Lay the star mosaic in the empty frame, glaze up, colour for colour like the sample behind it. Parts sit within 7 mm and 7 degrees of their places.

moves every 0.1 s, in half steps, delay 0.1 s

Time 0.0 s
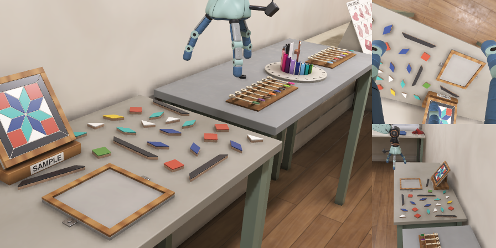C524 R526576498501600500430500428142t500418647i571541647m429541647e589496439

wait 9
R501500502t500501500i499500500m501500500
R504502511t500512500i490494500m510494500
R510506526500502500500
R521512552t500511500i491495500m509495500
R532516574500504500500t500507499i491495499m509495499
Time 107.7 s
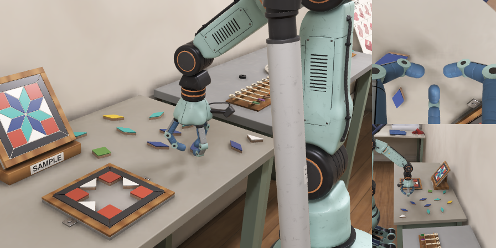C524 R518643524503600504445505417031t500476632i520511633m480512633e570530475

R592500581500498500500
R592500581500498500500
R592500581500496500500
R592500581498496501500
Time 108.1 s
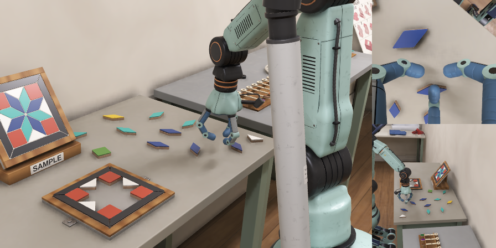C524 R538643542501600503447503415031t500476632i520511633m480512633e565530475

R587504579
R577512570499498498500
R557526549499498498500
R535538532498498501500
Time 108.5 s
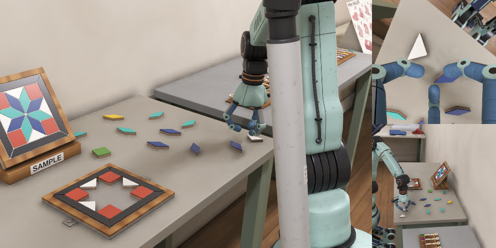C524 R555645557500600501448501414031t500476632i520511633m480512633e560532487

R516542515
R505536507
R500522500
hold
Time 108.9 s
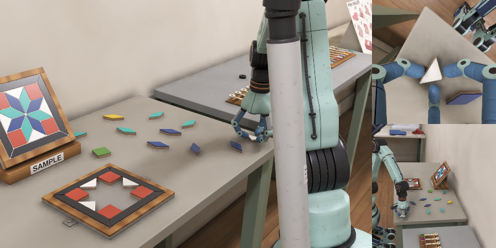C524 R558653560500600500449499414031t500476632i520511633m480512633e560533494

R500500500
hold
Rt500505500i495498500m504497500
hold
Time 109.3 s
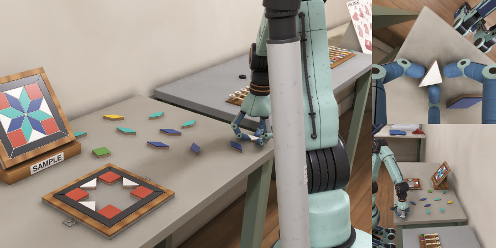C524 R558653560500600500449500414030t500477632i520511633m480511633e560533494

Ri495498500m504497500
Rt500503501i496497500m504498500
Rt500503501i496497500m505498500
Rt500499500i499499499m501500499
Rt500501498i496498497m504498497
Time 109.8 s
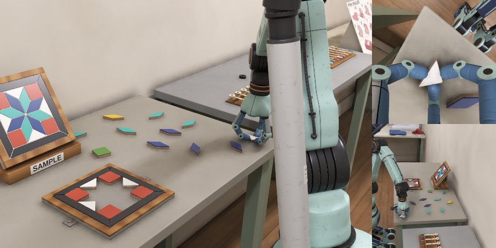C524 R558653560500600500449500414020t500482633i515509634m485509633e560533494

Rt500503497i494496495m506496495
Rt500504497
Rt500505498i493496497m506496497
R500498500
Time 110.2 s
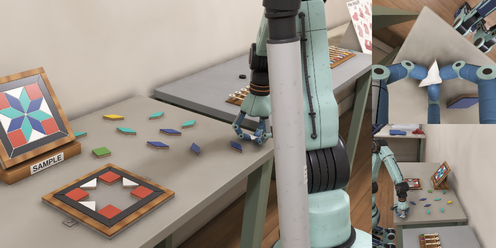C524 R558653560500600500449500414019t500482632i515508632m485508632e560533494

R500492500t500504498i493497496
R497482499500502500500
R490470489500506500500
R476462477500512500500
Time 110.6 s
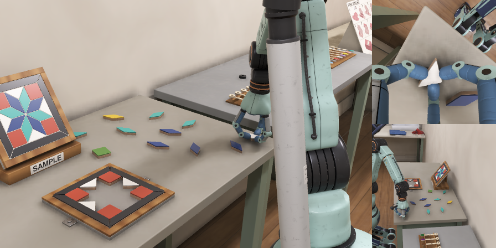C524 R557649559500600500447500415019t500482632i514509633m485508633e560533490

R455464455500524500500
R435470434498536501500
R422482422498542501500
R416496416498546501500
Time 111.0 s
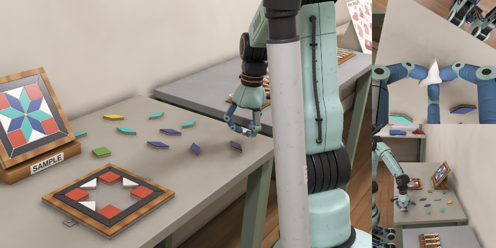C524 R547643548500600500431500427019t500482632i514509633m485508633e563530477

R412502413499548503500
R412500411499548503500
R412500411497548503500i495495496
R412500411497548503500
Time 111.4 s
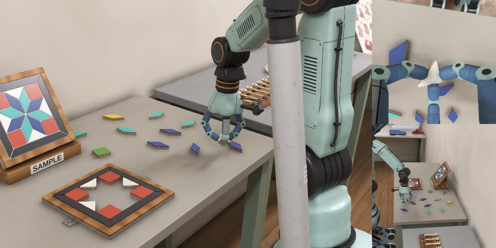C524 R528643530501600501410501456019t500482632i514509633m485508633e571529472

R412502411496548501500
R412502413496548501500
R412502413497546503500
R412500411497546503500
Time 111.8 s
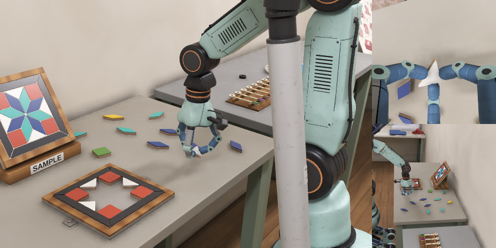C524 R510643511501600501401501490019t500482632i514508633m485508633e572530479

R412500411496548501500
R412500413498548501500
R412502413498548501500
R412502411497548503500
